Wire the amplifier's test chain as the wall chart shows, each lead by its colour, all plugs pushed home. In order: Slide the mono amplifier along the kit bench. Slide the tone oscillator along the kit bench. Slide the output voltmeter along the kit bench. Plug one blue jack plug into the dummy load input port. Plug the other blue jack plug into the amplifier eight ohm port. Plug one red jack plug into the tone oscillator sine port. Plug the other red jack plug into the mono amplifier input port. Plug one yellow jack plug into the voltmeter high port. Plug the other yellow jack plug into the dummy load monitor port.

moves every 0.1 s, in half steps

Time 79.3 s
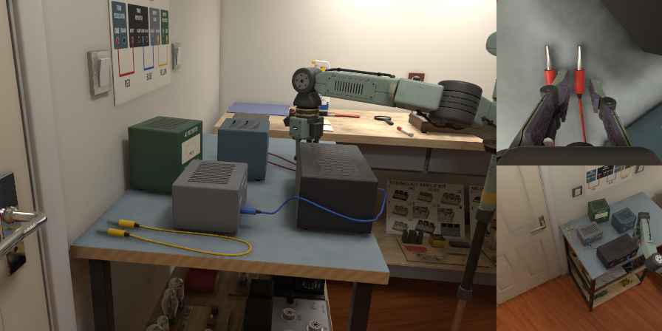C518 R543593529503600496420500440027e618537484

R500500500
hold
hold
hold
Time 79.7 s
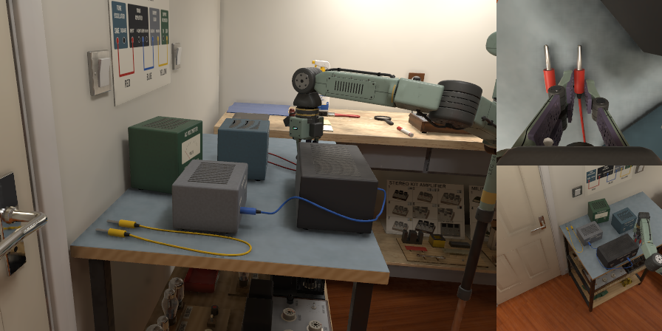C518 R543593529503600496420500440013e618537484

hold
hold
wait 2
R500482500500510500500
R498464498500524500500
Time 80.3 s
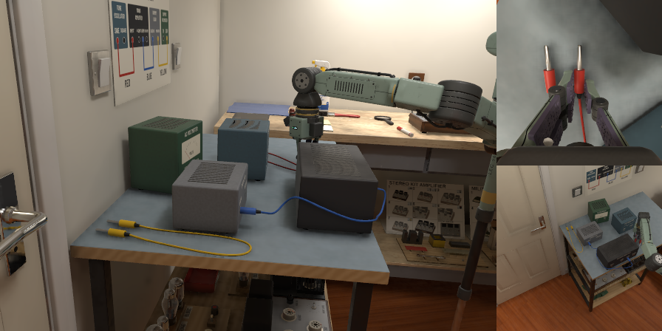C518 R543592529503600496418500442013e618536484

R496458496502540498500
R494464495502554498500
R491472493500564498500e497494508
R492480495500566498500e497496508
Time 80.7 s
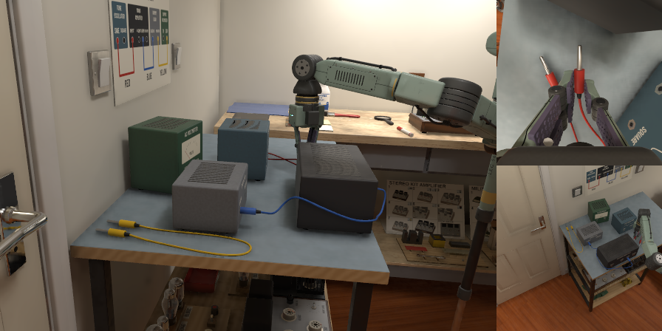C518 R542584527503600495403501476013e618535485

R494482495500564496500e495500508
R491484493500566496500e495502506
R491486493500566498500e494502504
R492488495500566498500e496504504
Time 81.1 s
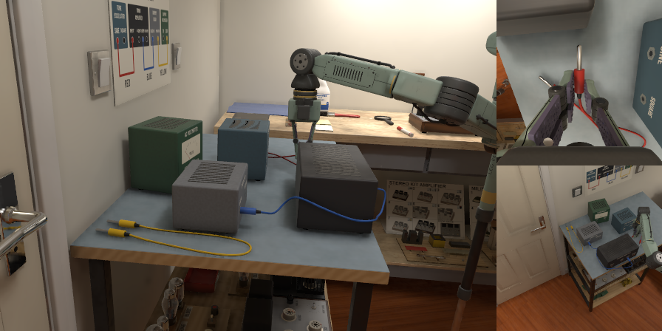C518 R540580526502600494403504524013e616535487

R492492495498566498500e496504504
R494496495498564496500e496504504
R494498495498564496500
R493500493498566498500
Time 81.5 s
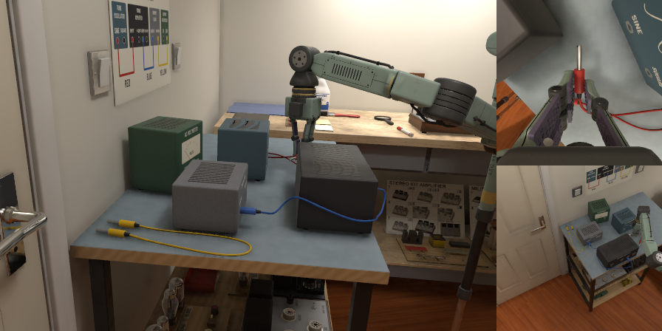C518 R538579525501600492425506566013e616536488

R493504491498568498500e503504494
R495508486498566498500e505504490
R497510484498566498500e507508485
R496510480498564500500e507508483
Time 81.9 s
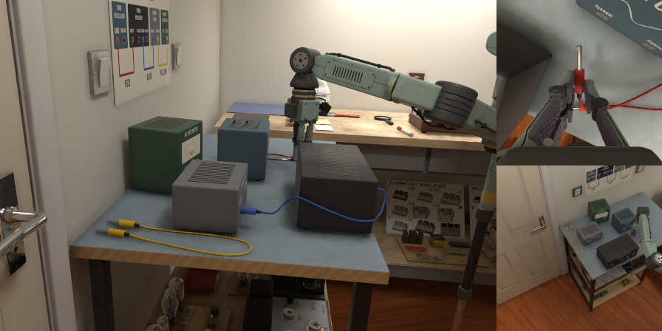C518 R537580522498600491466508594013e616538486

R490514479496560500500
R485516483498554500500
R479516490498538500500
R475512494498524500500
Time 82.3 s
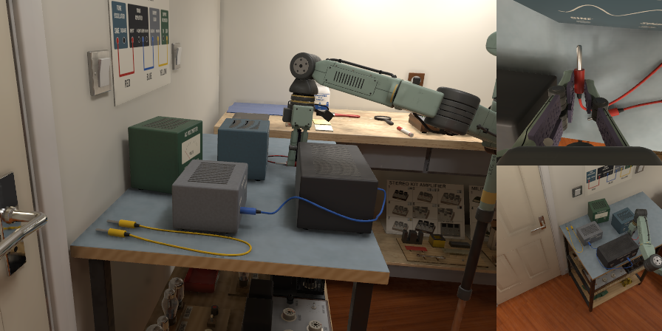C518 R534583519494599490504510599013e616541484

R484506499
R494502500
hold
hold
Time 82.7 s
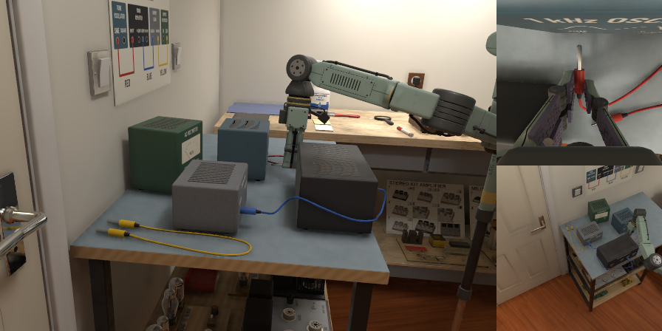C518 R532584518494599490508511599013e615542485

R498500500
R494500500500502500500
R490500501
R490500501
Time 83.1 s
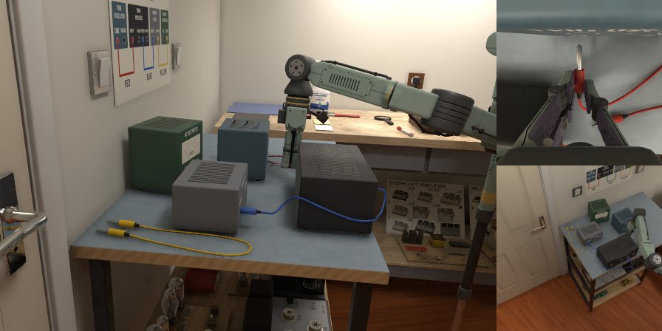C518 R531584518494599490509511599013e614542486

R490500501
R490500501
R490500501
R490500501
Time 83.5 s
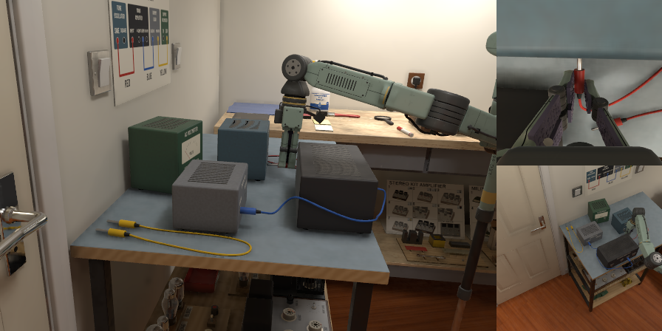C518 R529584519494599490509511599013e613542488

R490500501
R490500501
R488500501
R488500501
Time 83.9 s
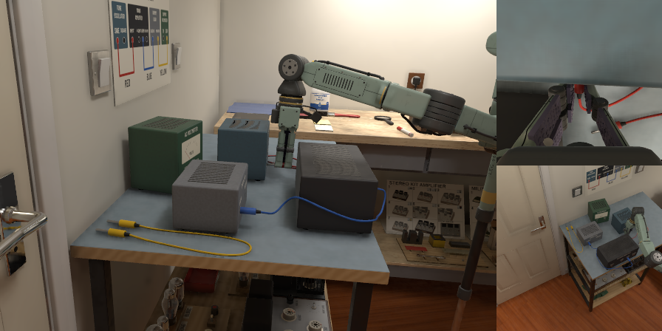C518 R527584519494599490509511599013e612542490

R492500501
hold
hold
R496502500500500504500
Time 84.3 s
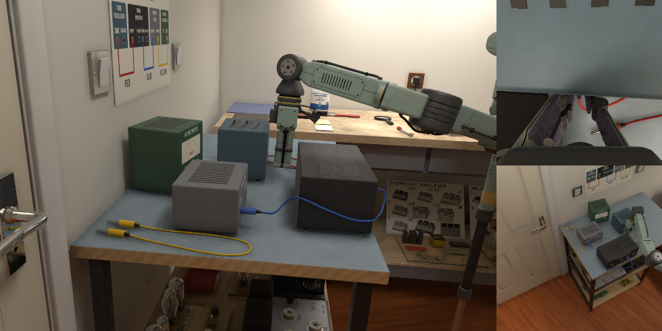C518 R526584519494599490509511599013e611542491

R492502501502500506500
R474500500502504506500e493496513
R460500499500506504500
R464500501
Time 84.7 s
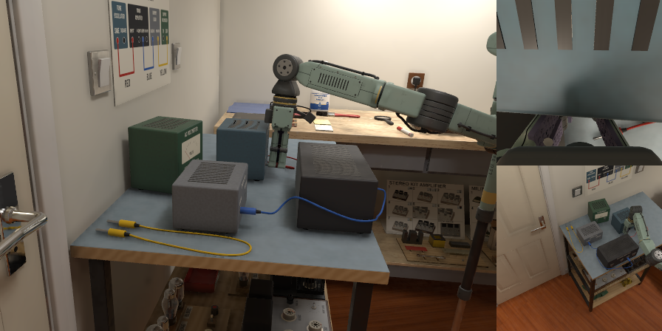C518 R523584519493599491511510599013e610542494

R474500502
hold
hold
R490500503
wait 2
R496500502
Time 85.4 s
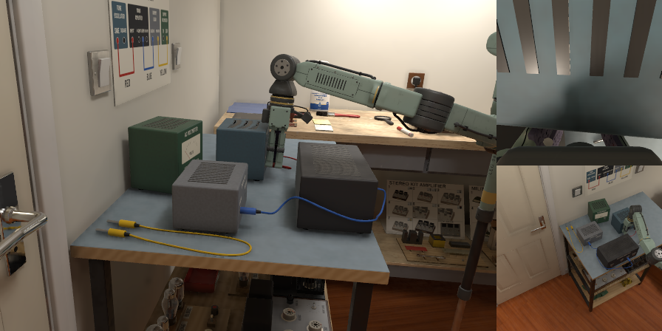C518 R520584519492599490511510599013e609543496

R500500502500500504512
R502500502
hold
R500500500
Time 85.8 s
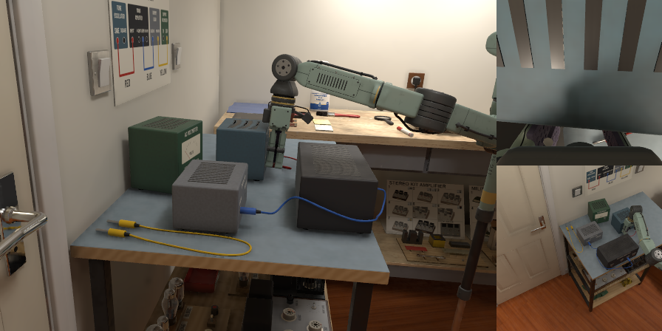C518 R521584519491599490511511599023e609542495

hold
hold
hold
hold
R506486498500494500500
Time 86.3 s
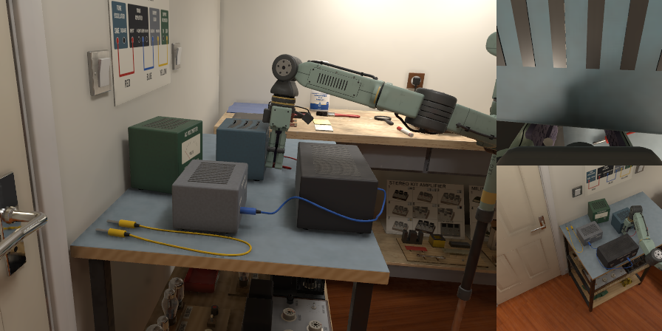C518 R521584519491599491511510599025e609543495

R510474497502488500503
R508470495502476500503
R503476492502466498500
R501486492502460498500
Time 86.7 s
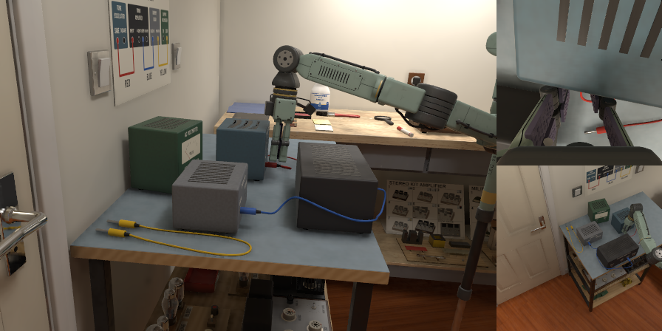C518 R522579518493599490491509599028e610540496

R501492494502454500500e497490512
R504496500502452500500
R508496505502454500500
R513500511502452500500
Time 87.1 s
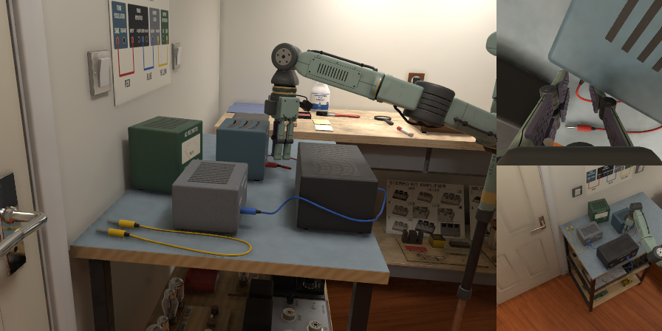C518 R523578518497599490457507590028e609539498

R519500516502448502500
R530500524502444502500e511492483
R537498529504440502500e514488479
R543498533504436502500e518490474
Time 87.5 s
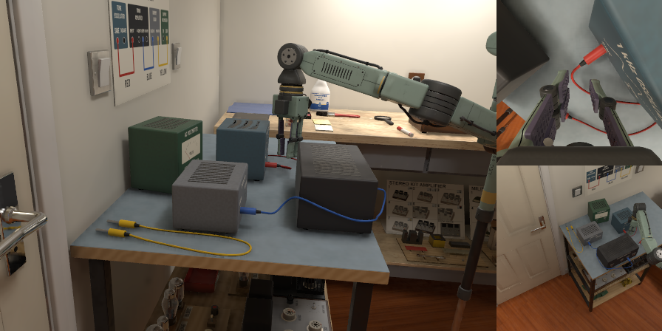C518 R530578523499600492424505565028e611538494

R549500530504432502500e516492473
R553500530504430502500e520492470
R554498526502428502500e524488470
R554498524502430502500e524486472
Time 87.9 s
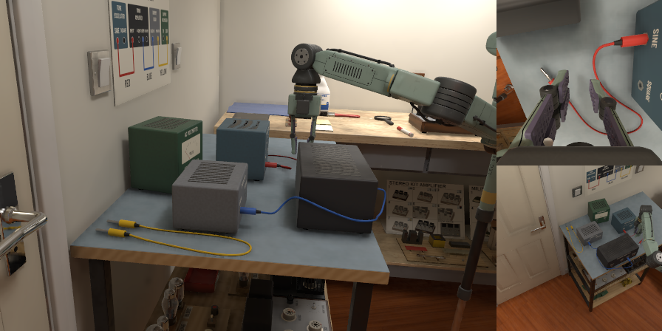C518 R540578529500600493403502525028e616536488

R554498526502432502500e524486474
R548500522502438502500e522486478
R540502519502446502500e519488482
R527506512502460500500e513492489
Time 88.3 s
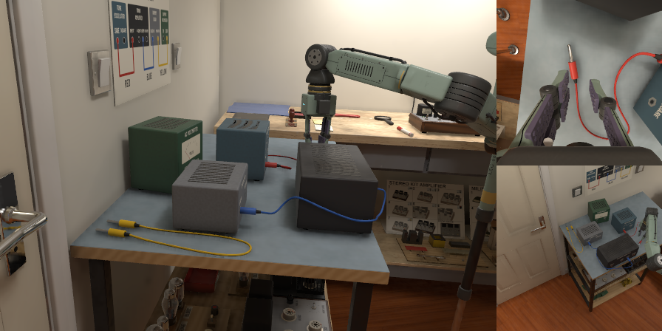C518 R551578534501600495403499476028e621533483

R517508509502474500500
R506506501500486500500
R500502500500496500500
hold
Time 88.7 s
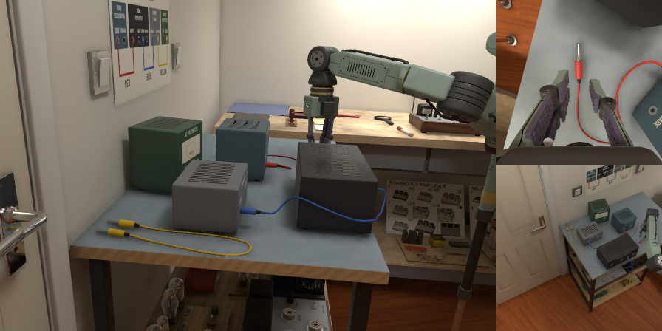C518 R552579534501600495405500468028e622532482

R500500502
R500502502
R500516500500498500500
R500532500
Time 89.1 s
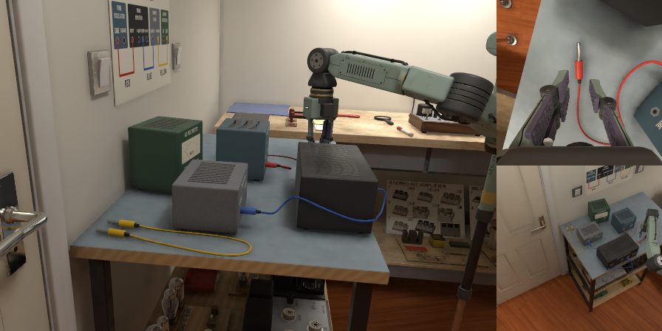C518 R552581534501600495406500467028e621533482

R500544500500496498500
R500546500
R500540502500498500500
R500532500
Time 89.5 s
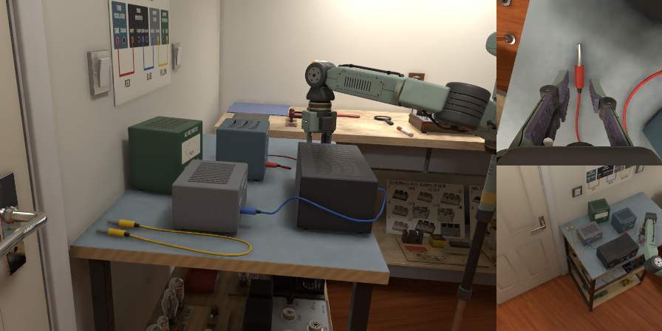C518 R552590535502600495406500465028e620537480

R500522500
R500514500
R500508500
hold
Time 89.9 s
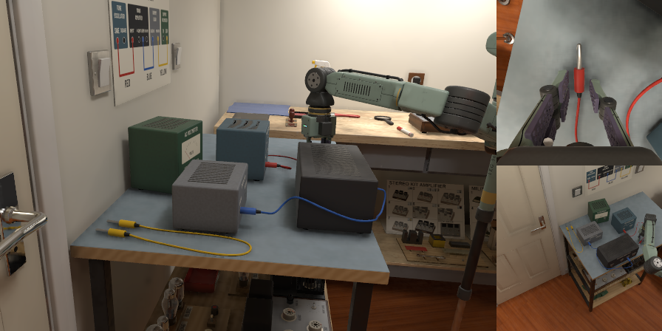C518 R552593535502600495406500465028e620539480

hold
R500498500500500500472
hold
hold
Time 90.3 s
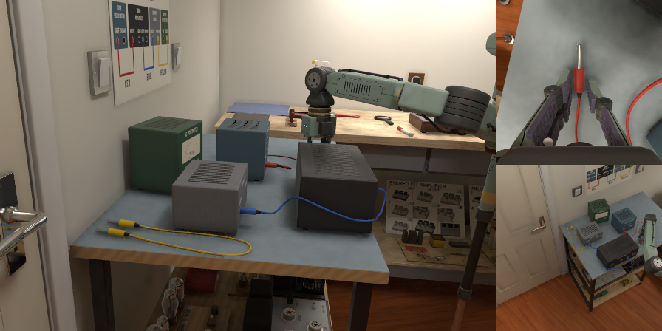C518 R552593534502600495406500465021e620539480

hold
hold
hold
hold
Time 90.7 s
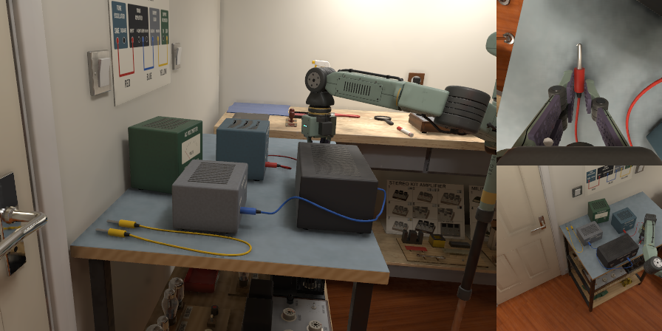C518 R552593534502600495406500465013e620539480

hold
R508482497500504500500e508486497
R518462495500508500500e517474493
R539444485500512500500
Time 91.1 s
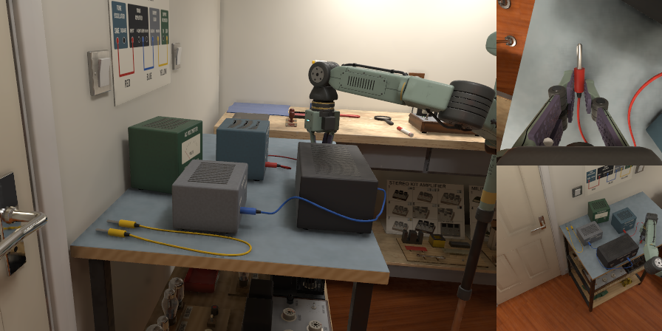C518 R555587534501600495405500469013e622536479

R560442473500516500500
R575448462500520498500
R578458451500524498500
R577472441500532498500e574494444
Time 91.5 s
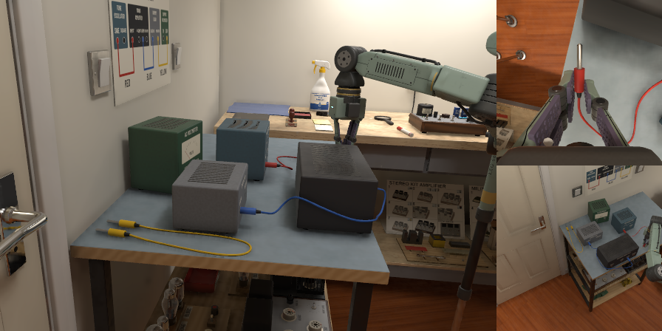C518 R568578526500600495402499482013e634532469

R573480432500540498500e577506441
R563490418500548498500e576520444
R551496409500554496500e572534446
R534500405500560496500e566534454
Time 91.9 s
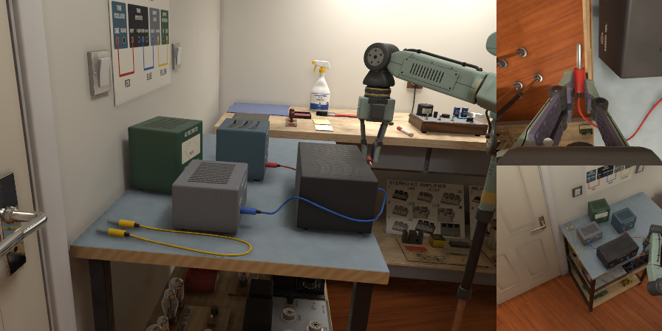C518 R582575507498600495402500521012e650535457

R522502404500562498500e569514466
R514502403500562500500e566504474
R510500399500564500500e565498481
R504502403500566500500e549508484
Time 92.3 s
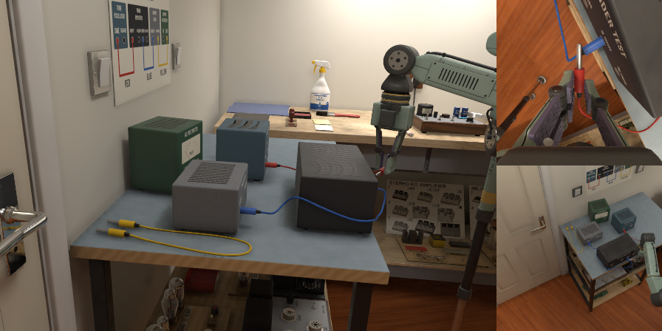C518 R585575486497600497422500563013e664538451

R502502405498564500500e545508486
R502504402498566500500e541502491
R504504405500564500500e531514489
R504504403500564500500e529510492
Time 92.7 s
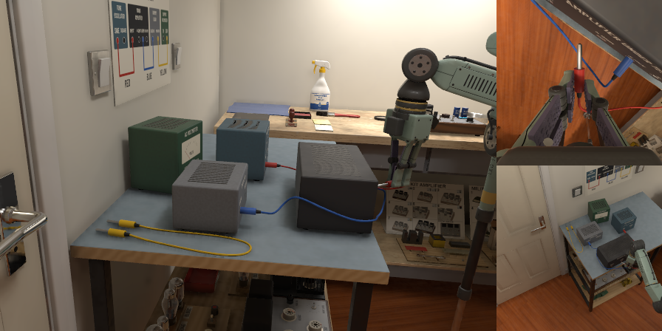C518 R586576466496600499460499592013e672540448

R504506403498564500500e526500496
R501508412498560502500e516504497
R496510422498552502500
R490512447498538500500
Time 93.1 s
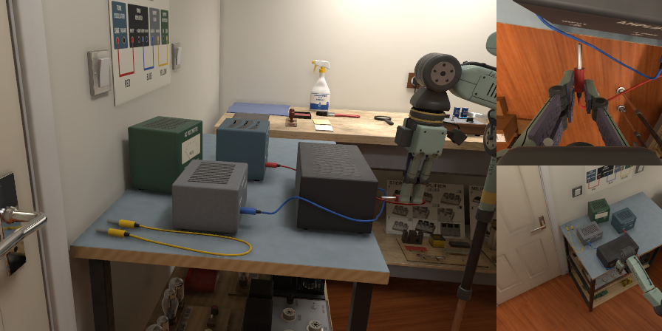C518 R585578448495600501500499600013e676542447

R486510473498526500500
R487506491
hold
R500500500500500500500
hold
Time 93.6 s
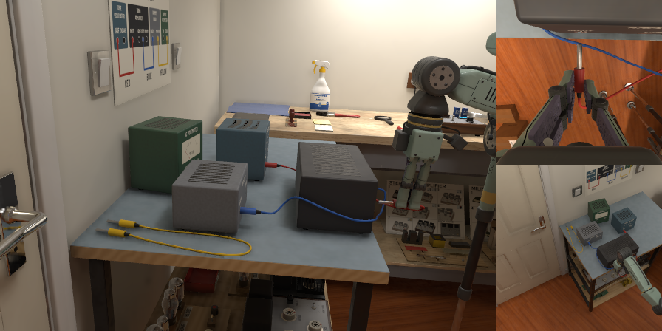C518 R584579446495600500508500600013e673544447

R500502500
R500512500
R500524500
R500526500
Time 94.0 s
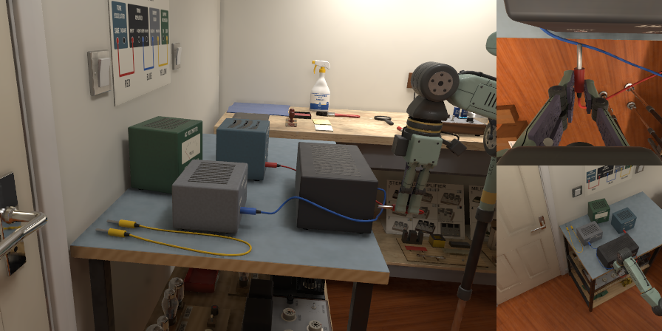C518 R584582446495600500508500600013e674545447

R500520502
R500510502500502500500
hold
hold
hold
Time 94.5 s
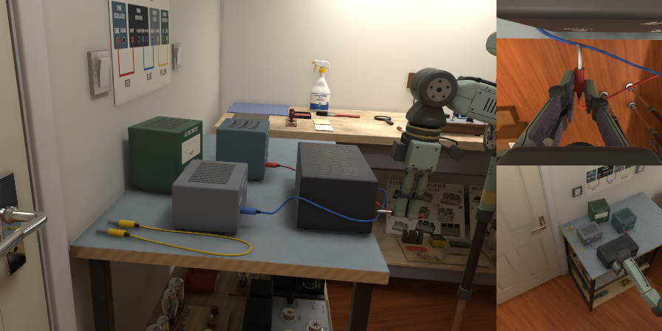C518 R584584446495600500509500600012e674547446

R498500500
R494500500500498500500
R490500501
R488500501
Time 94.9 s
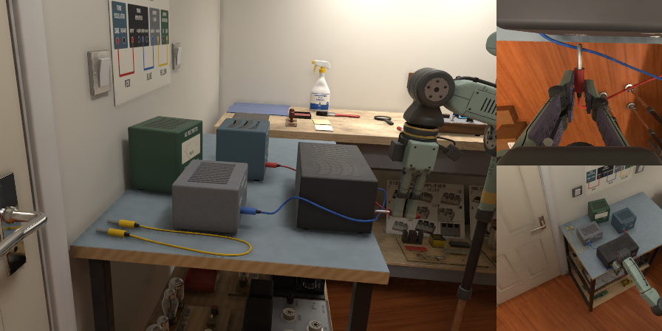C518 R582584446495600501508500600012e673547446

R488500501
R490500501e490492503
R490500501
R490500501
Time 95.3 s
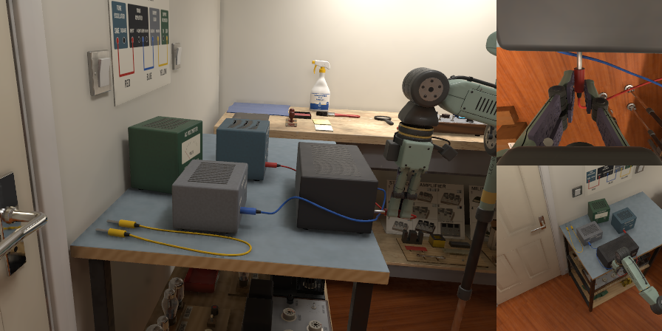C518 R580584446495600500508500600012e671546447

R490500501
R490500501
R490500501
R490500501
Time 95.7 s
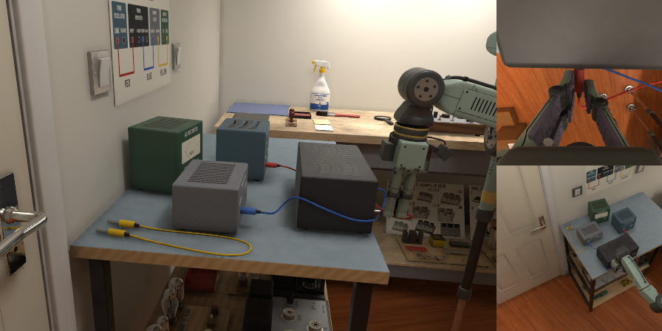C518 R578584446495600501508500600013e669546447

R492500501
R494500500
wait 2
R496500500500500502500
R490500501500500504500
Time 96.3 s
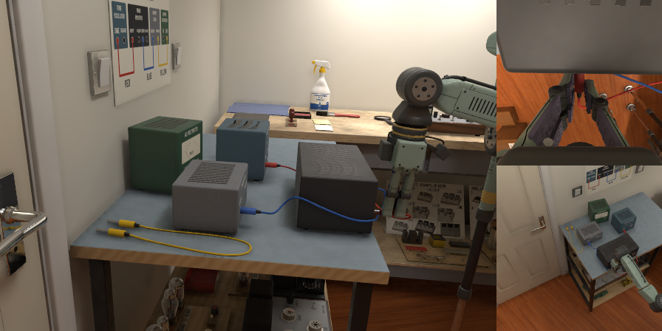C518 R577584446495600501508500600013e668546448

R474500502
R460500503
R464500505
hold
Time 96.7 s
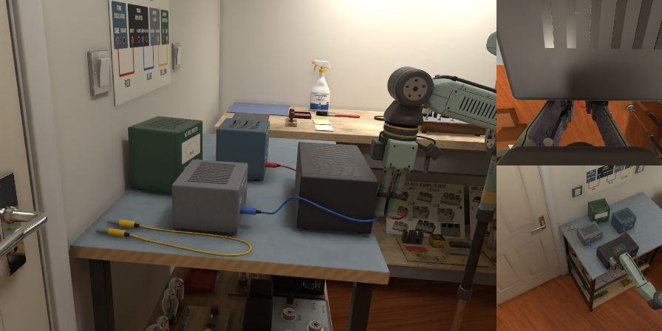C518 R573584447495600501508500600013e663546449

hold
hold
R494500500
R498500500500500506512
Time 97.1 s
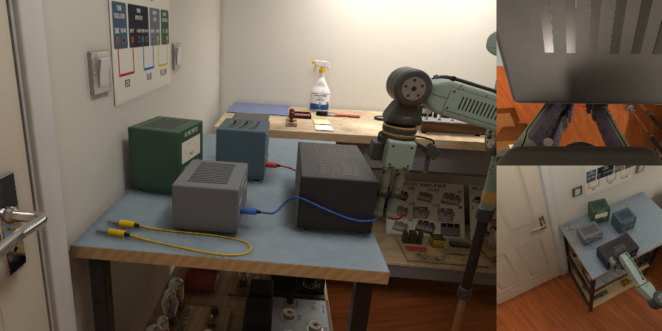C518 R573584447495600501508500600013e663546449

R500500500
R498500502
hold
hold
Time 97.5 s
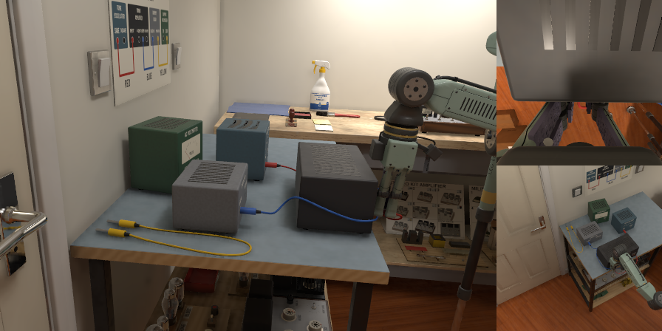C518 R573585447494600501508500600014e664547448

hold
R500500500500500500500
hold
hold
hold
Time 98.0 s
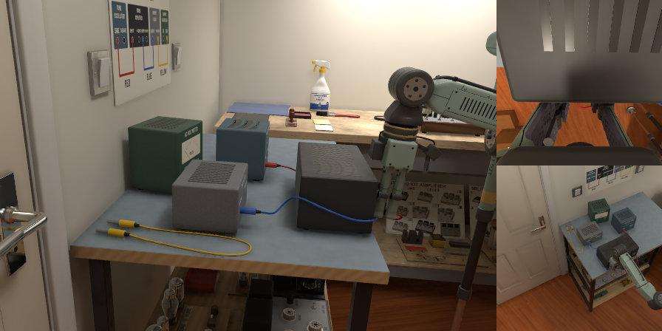C518 R572584447493600501508500600025e664547448

R508482499e504486502
R514458499e512472505
R518432499
R516420499
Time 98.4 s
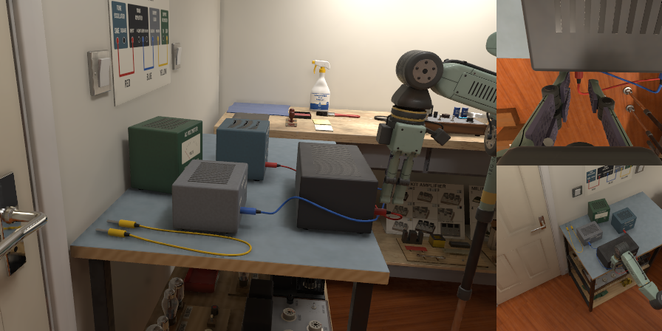C518 R575574447493600501508500600025e665542449

R512412499
R508414499e492454519
R504436500
R500462500
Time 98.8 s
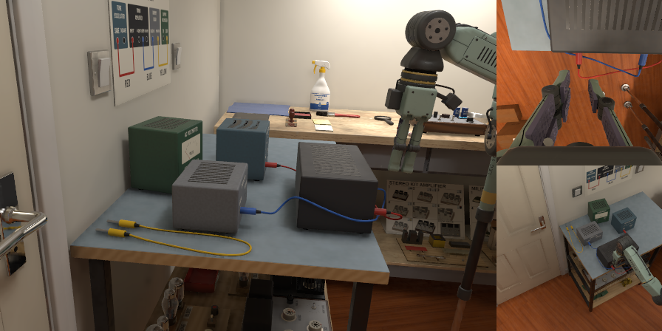C518 R577559447493600501508500600025e664534453

R500484500
hold
hold
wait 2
B503502500
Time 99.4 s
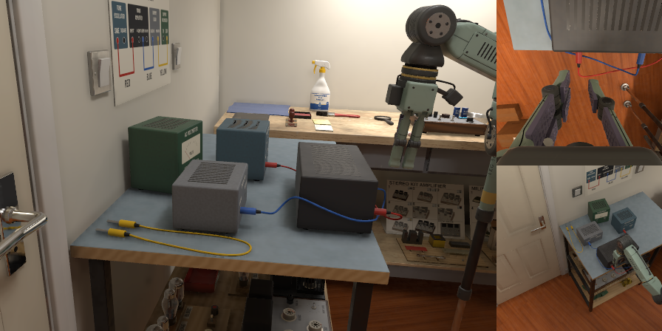C518 R577557447493600501508500600025e663533453

B508506500
B513511500
B518517500
B522521500
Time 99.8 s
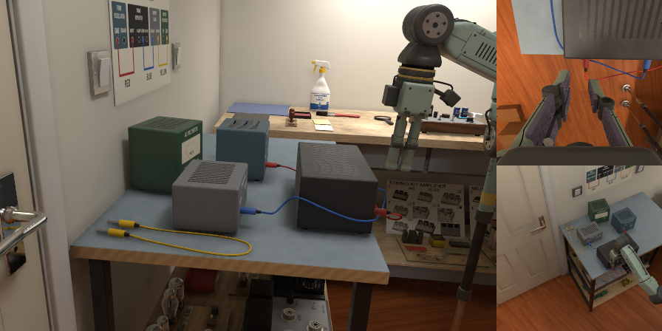C518 R574557443493600501508500600025e660533448

B527525500
R498500498 B532528500
B536532500
B539535500
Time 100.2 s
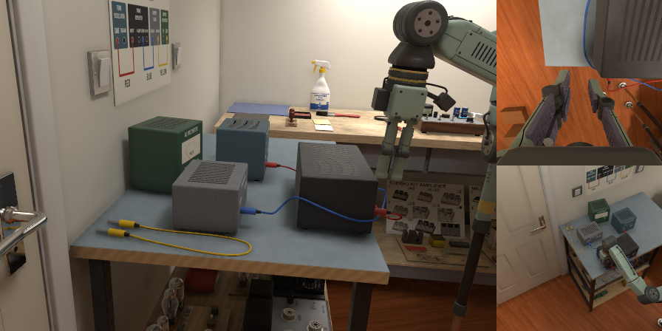C518 R563557426493600501508500600025e650533433

B542537500
B545540500
B547542500
B549544499
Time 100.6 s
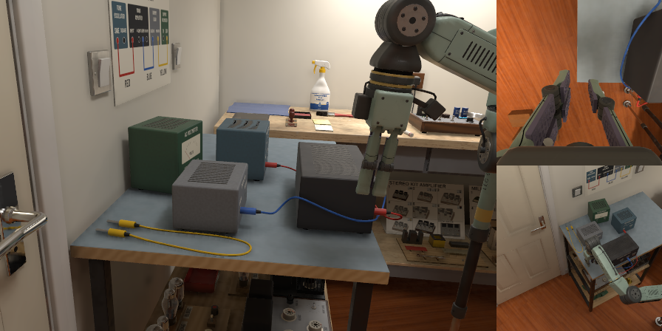C518 R552557408493600501508500600025e636533412

B549544499
B549544500
B549543500
B548543500
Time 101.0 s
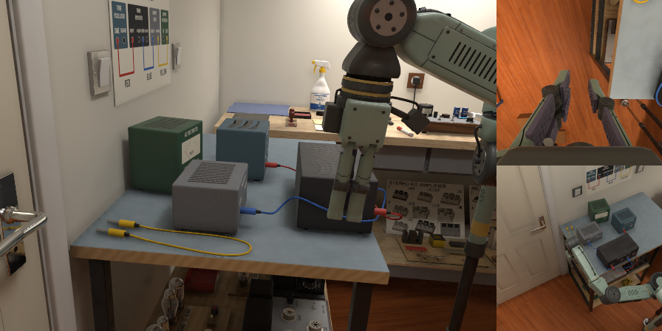C518 R534557382493600501508500600025e620533389

B547543500
B546541500
B543538500
B539535500
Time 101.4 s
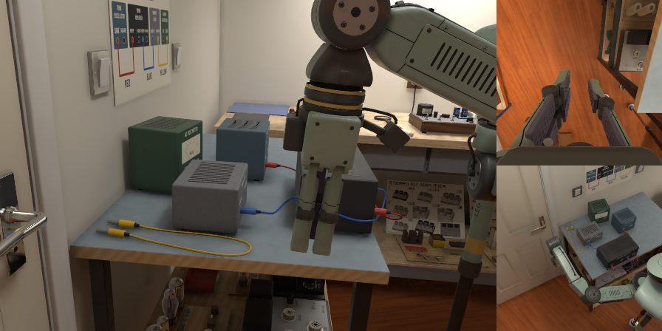C518 R519557360494600501508500600025e606533367

B536533500
B532529500
B529526500
B525522500
